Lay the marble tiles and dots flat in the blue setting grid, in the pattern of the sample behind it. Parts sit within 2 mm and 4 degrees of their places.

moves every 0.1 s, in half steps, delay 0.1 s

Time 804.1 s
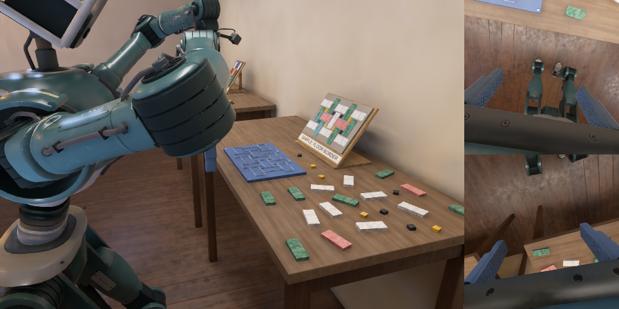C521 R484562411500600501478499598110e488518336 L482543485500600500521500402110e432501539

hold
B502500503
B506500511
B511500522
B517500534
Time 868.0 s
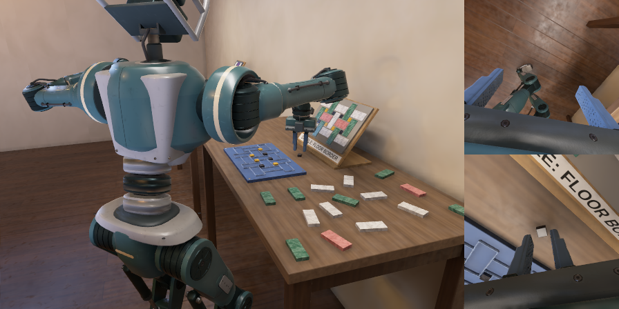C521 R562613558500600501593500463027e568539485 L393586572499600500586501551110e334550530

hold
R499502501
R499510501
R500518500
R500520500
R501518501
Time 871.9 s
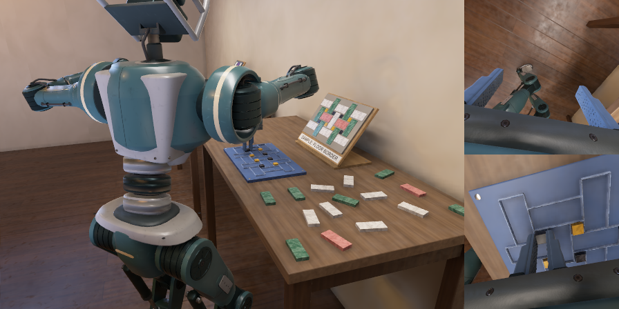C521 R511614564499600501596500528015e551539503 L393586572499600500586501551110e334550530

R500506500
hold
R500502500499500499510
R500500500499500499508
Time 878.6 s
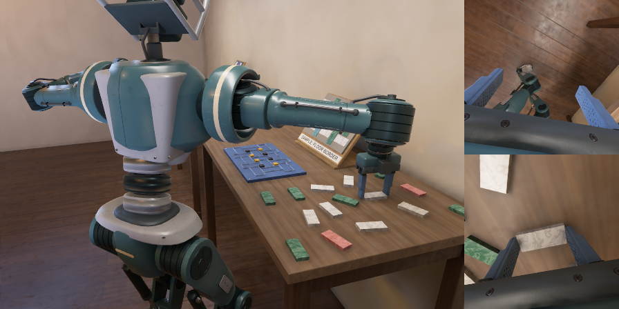C521 R601617473500600502599500515069e572543404 L393586572499600500586501551110e334549530

R471462545500522500500
R454468570500530500500
R442480587500534500500
R435490594500534500500e527478577 Le499500501
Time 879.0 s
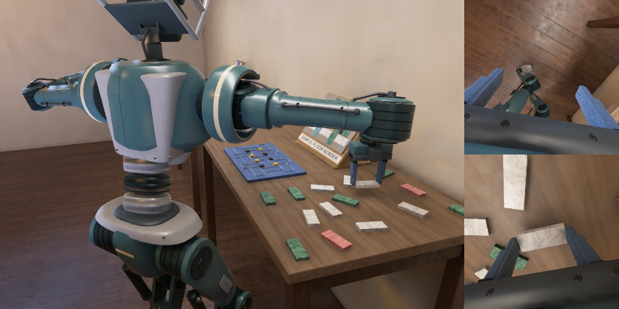C521 R594610483500600502600500499069e576542412 L393586571499600500586501551110e334549530

R433494595501534499500
R435494594501536499500
R435500594501536501500
R436502595501536501500
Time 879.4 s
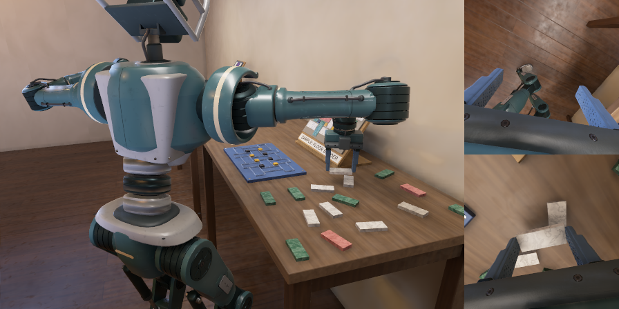C521 R580609503500600502597500474069e581537431 L393586571499600500586501551110e334549530

R433500595500536500500
R432500594500536500500
R433500592501536501500e487486604 L500500500
R435500594503536500500
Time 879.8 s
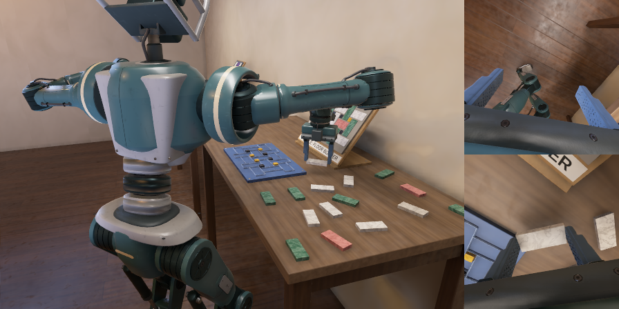C521 R566609523500600501587501450069e580534454 L393586572499600500586501551110e334549530

R435498594501536499500
R435500594500534500500
R435498594501534501500
R432498594501536501500
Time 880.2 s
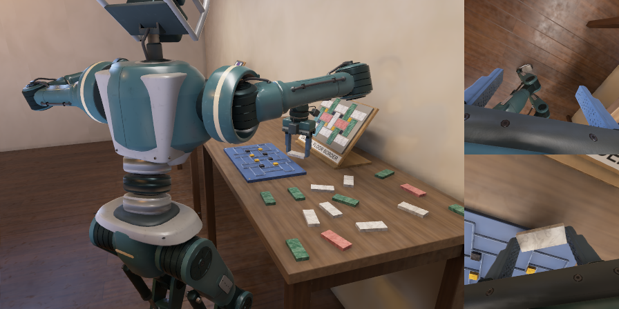C521 R552609543500600501571501430069e573534475 L393586572499600500586501551110e334549530

R433500592500536500500
R433502592500534500500
R435504591501534499500
R441504582501536499500
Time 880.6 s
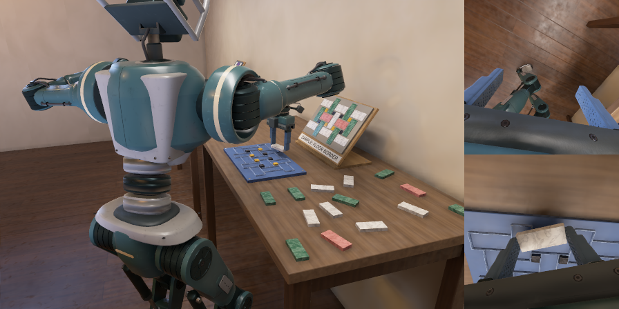C521 R539609562500600501551501414069e560537495 L393586572499600500586501551110e334549530

R448506573500534500500
R464506552501528501500
R480506531503520500500
R494502511
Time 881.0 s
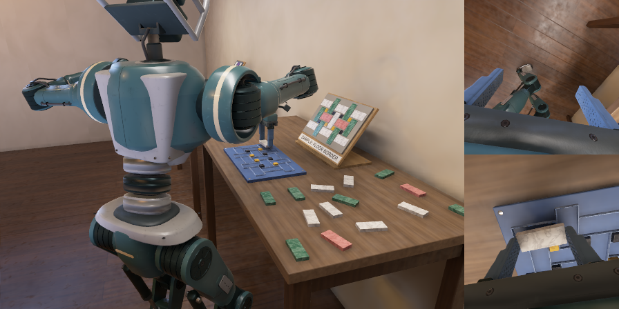C521 R529610576499600501530501405069e548540505 L393586572499600500586501551110e334549530

R500502503500502500500
R500500500
hold
hold
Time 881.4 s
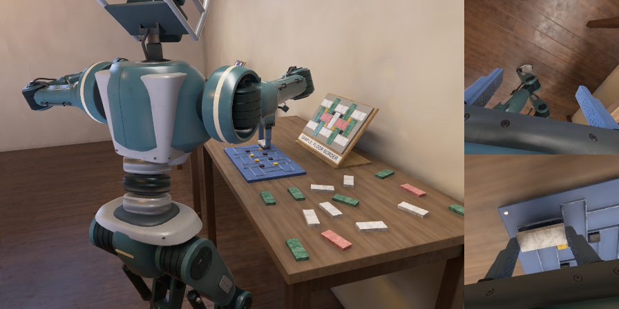C521 R528610577500600501528502404069e548540505 L393586572499600500586501551110e334549530

hold
R503500500
hold
R501500499
hold
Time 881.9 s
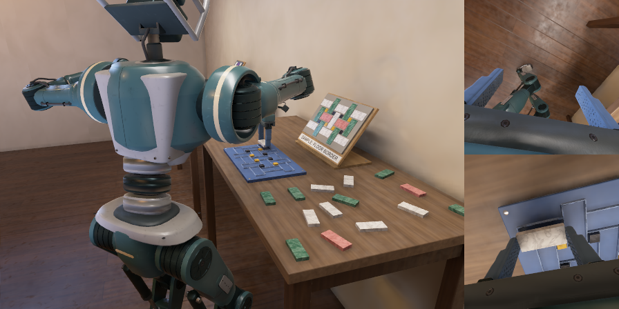C521 R529610577500600502528502404069e548540505 L393586572499600500586501551110e334549530

hold
hold
R501508501500500497500
R501514501
R500516500
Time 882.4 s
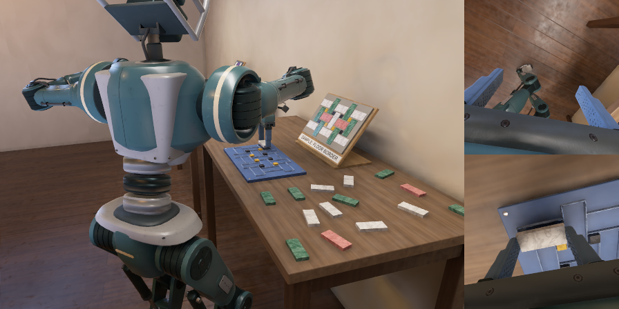C521 R529612577501600502528501404069e548541505 L393586572499600500586501551110e334549530

R500514500
R499510499
R500506500
R500504500
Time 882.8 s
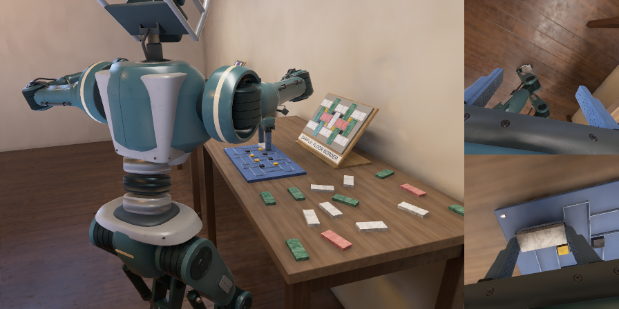C521 R529614577501600502528501404069e547542505 L393586572499600500586501551110e334549530

R500502500500500500510
R500500500500500500508
hold
hold
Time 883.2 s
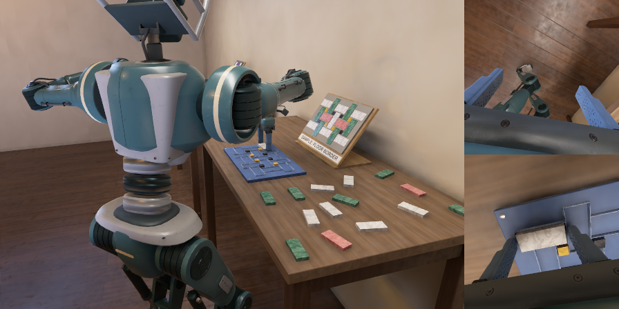C521 R529614577501600502528501404077e547542505 L393586572499600500586501551110e334549530

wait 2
R500490500
R503480497501500499464
R516476482501492499500e523472483
R533480460500482500500
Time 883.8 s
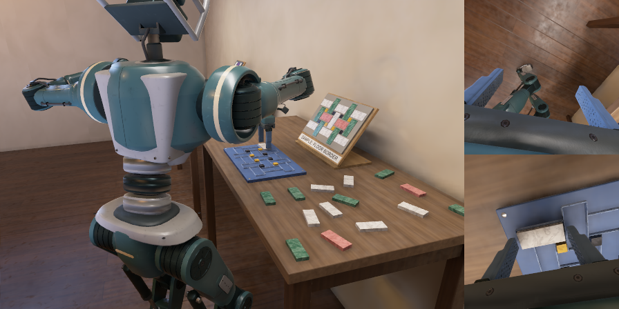C521 R530611575502600502530502405065e549539504 L393586572499600500586501551110e334549530

R551484437499476501500
R565490420500472500500
R569494416500472500500
R571498412500470500500
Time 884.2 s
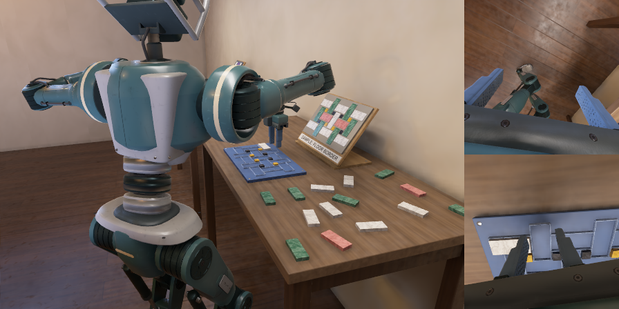C521 R542609560501600502547502412041e564535489 L393586572499600500586501551110e334549530

R569498413499470501500
R569500413499472501500
R569500413499472501500
R571500412499472499500
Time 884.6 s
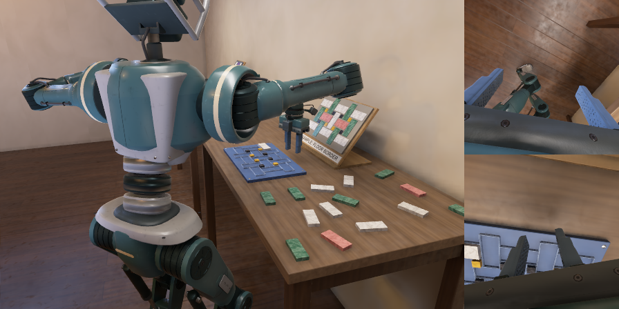C521 R557609541500600503565502424041e575534470 L393586572499600500586501551110e334549530

R569500413499472499500
R569500413499472501500
R571500412499470501500e517500403
R569502411499470499500
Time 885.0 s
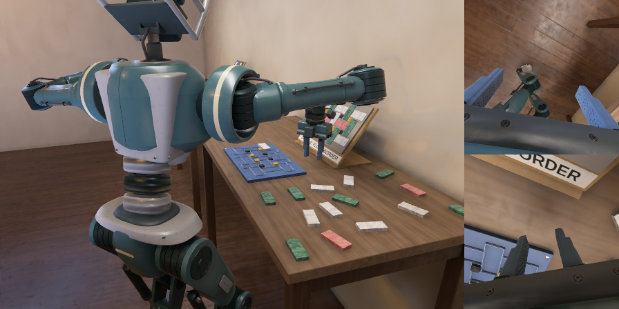C521 R571609523500600503579502439041e581535449 L393586572499600500586501551110e334549530

R568504412499472499500
R568506415497472500500
R564512422499470501500
R553516432499472501500
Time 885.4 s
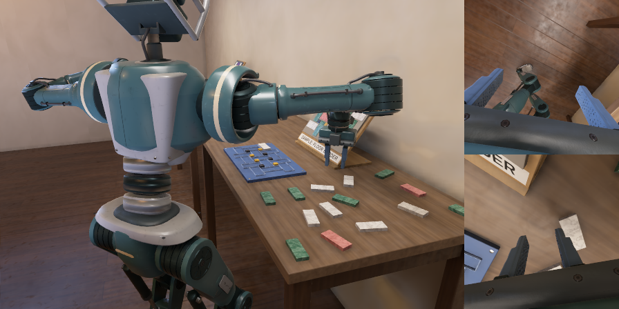C521 R585610505500600502590501457041e581537431 L393586571499600500586501551110e334549530

R538516450500478500500
R522514471499484499500
R510508487
hold
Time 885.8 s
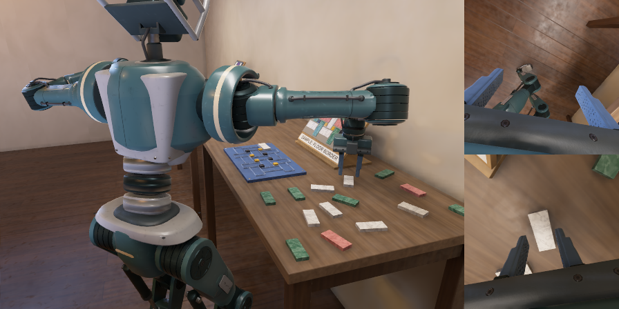C521 R591613498500600502595501469041e580539425 L393586572499600500586501551110e334549530

R500500500500500500500
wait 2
R500508503
R500518503
R500522500
